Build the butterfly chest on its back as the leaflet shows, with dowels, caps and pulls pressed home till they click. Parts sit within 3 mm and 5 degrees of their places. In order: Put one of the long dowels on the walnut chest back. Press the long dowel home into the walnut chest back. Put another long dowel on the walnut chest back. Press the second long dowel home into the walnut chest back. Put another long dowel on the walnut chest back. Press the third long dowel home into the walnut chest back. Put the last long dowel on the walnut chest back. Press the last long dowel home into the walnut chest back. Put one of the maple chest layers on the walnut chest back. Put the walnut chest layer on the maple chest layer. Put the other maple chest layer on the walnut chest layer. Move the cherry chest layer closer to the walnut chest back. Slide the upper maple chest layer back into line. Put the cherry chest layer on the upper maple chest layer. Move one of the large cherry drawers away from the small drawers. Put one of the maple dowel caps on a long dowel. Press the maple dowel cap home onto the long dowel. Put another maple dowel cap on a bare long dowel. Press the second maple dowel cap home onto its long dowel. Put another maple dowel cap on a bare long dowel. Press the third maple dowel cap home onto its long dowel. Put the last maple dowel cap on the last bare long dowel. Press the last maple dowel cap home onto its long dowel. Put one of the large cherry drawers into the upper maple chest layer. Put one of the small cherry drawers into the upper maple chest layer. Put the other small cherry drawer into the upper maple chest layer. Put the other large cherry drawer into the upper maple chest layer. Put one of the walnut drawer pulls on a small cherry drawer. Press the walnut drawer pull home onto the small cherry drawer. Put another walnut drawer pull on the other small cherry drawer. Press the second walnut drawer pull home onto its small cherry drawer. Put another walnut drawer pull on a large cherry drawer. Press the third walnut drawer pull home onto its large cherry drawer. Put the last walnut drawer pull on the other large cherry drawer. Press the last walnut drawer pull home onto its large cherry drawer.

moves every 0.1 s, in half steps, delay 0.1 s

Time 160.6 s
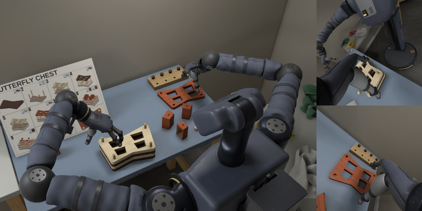C545 R535769554501600500453500588096t515487623i524606624m507606625r490540566l478539559e622717509 L448747446500600500401500489096t515513623i524394624m507394626r490460566l479461560e421700366

R475546508500502502500 L461482462500444500500
R488526504 L461482462500444500500
L461482462500444500500
L461482460500442500500
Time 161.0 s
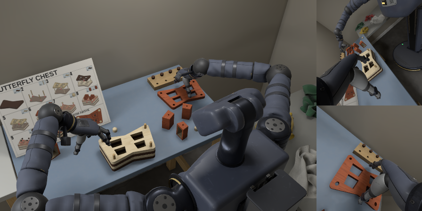C545 R530777556500600500453500589096t515487623i524606624m507606625r490540566l478539559e618719510 L440743438500600500414500449096t515513623i524394624m507394626r490460566l479461560e422703348

L461482460500442500500
L461482462500444500500
L461482462500444500500
L461482462500442500500
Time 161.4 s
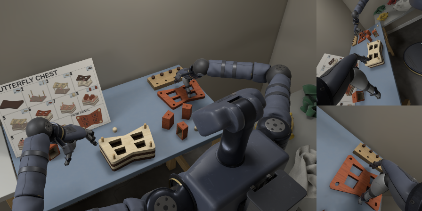C545 R530777556500600500454500589096t515487623i524606624m507606625r490540566l478539559e618719510 L431739429500600500443500418096t515513623i524394624m507394626r490460566l479461560e426708333

L461482462500442500500
L461482462500444500500
L461482462500444500500
L461484462498444500500
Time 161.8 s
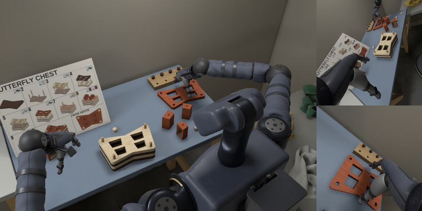C545 R530777556500600500454500589096t515487623i524606624m507606625r490540566l478539559e618719510 L423735421500600500483500401096t515513623i524394624m507394626r490460566l479461560e431714323

L461482462498442500500
L461482462500442500500
L461482462500444500500
L461482462500444500500
